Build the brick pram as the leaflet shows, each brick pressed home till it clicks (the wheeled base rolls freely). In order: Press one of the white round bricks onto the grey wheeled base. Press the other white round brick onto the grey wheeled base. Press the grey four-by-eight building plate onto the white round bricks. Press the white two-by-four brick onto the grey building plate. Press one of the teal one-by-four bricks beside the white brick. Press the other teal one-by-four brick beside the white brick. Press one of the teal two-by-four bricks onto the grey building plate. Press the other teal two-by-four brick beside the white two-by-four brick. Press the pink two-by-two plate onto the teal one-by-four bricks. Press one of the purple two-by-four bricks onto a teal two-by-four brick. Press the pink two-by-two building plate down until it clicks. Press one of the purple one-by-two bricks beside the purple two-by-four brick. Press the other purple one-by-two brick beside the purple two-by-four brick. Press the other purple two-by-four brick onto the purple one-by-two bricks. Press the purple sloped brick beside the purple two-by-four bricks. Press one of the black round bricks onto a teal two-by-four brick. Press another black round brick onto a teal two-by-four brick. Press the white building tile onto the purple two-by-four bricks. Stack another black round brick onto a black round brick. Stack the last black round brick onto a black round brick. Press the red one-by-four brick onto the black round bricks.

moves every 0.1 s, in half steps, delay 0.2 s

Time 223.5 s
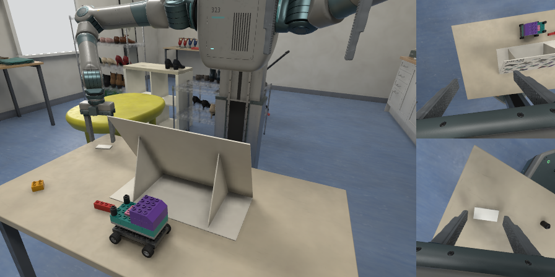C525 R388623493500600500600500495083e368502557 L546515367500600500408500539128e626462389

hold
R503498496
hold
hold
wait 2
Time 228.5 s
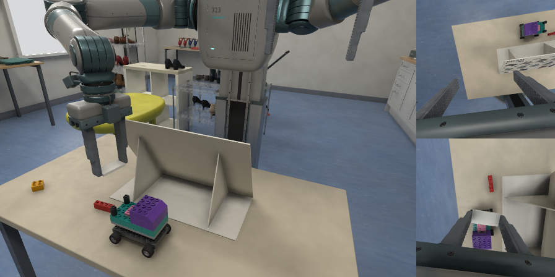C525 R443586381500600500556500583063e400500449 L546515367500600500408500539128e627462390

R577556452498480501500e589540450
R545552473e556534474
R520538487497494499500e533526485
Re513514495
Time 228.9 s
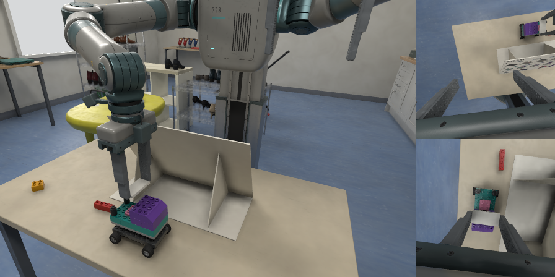C525 R462594368500600501541499591063e417506438 L546515367500600500408500539128e627462390

hold
hold
R500498504
hold
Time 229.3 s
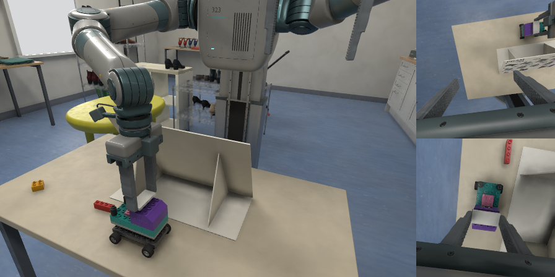C525 R465599366500600500538500592063e421509436 L546515367500600500408500539128e627462390

hold
R497502504
R499504503
R499506503500498500500
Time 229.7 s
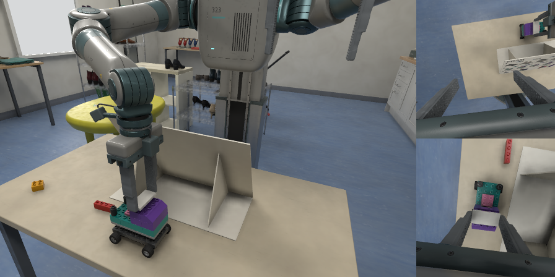C525 R465599367500600500538500592063e421509436 L546515367500600500408500539128e627462390

R499506503
R499504503
hold
R499502503
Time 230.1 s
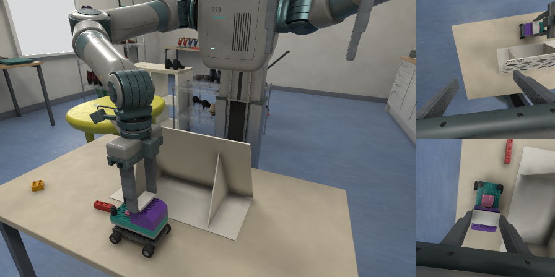C525 R465600367500600500538500593063e421509436 L546515367500600500408500539128e627462390

R499502503
R499506503
R499510503
R499514503
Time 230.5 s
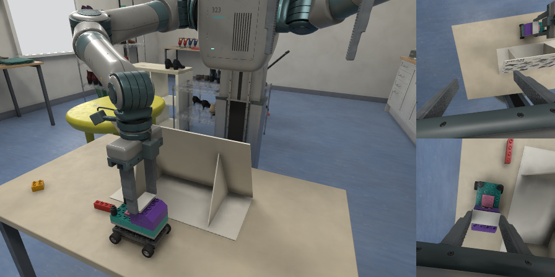C525 R465601367500600500538500593063e421510436 L546515367500600500408500539128e627462390

R499520503
R497526504
R497530504
hold
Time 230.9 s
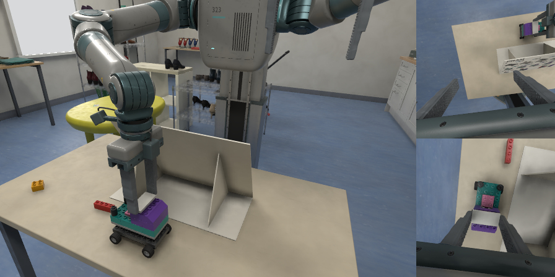C525 R465601366500600500538500593063e422510436 L546515368500600500408500539128e627462390

hold
hold
hold
hold
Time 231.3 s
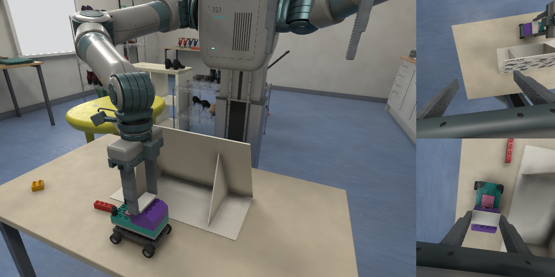C525 R465601366500600500538500593064e422511436 L546515368500600500408500539128e627462389

R497516504
hold
hold
R499506503
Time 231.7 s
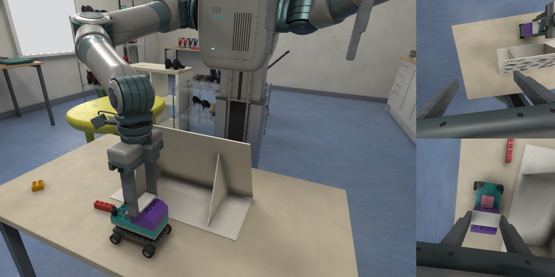C525 R465603366500600500538500593063e422511436 L546515367500600500408500539128e627462389

R501498502
R501496502
R501496502500500500511
hold
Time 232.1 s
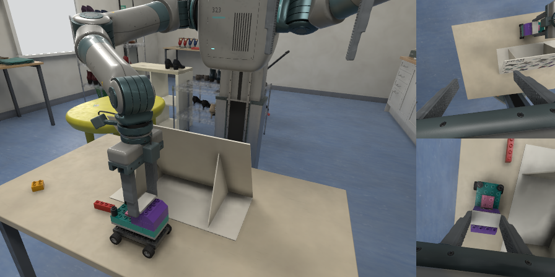C525 R465603366500600500538500593063e422511436 L546515367500600500408500539128e627462389

R499496503
R499496503
R499496503
R499488503
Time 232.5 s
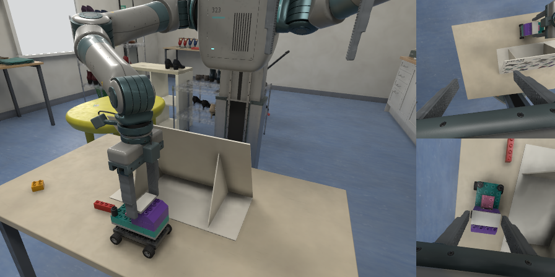C525 R466602366500600500538500593074e422511436 L546515367500600500408500539128e627462390

R499480503
R499472503
R498474505
R498480505
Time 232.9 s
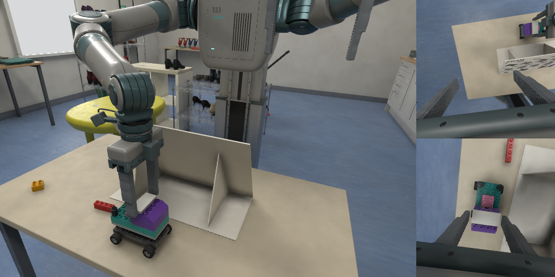C525 R466601366500600500538500593074e422510436 L546515367500600500408500539128e627462390

hold
hold
hold
R499498503498500501460
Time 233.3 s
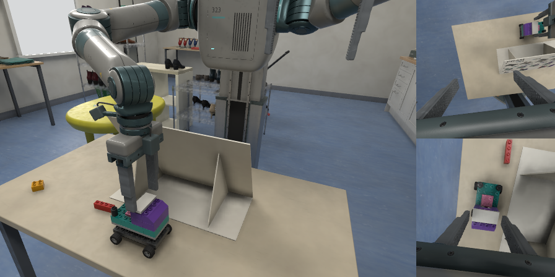C525 R465598366500600500538500593074e421509436 L546515367500600500408500539128e627462390

R499498503498500501460
R499498503498500501460
R499498503500500500461
hold
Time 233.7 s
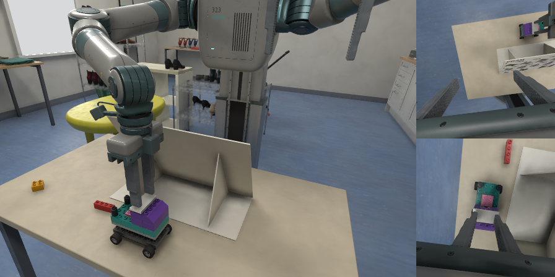C525 R465598366500600500538500593030e421509436 L546515367500600500408500539128e627462390

hold
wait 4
R496498506
hold
hold
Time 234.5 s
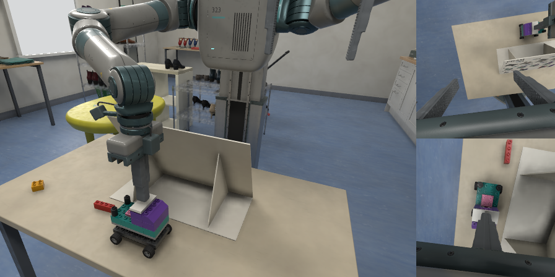C525 R465598366500600500538500593000e421509436 L546515367500600500408500539128e627462390

hold
hold
R500508500499500498500
R502518499
R502524499
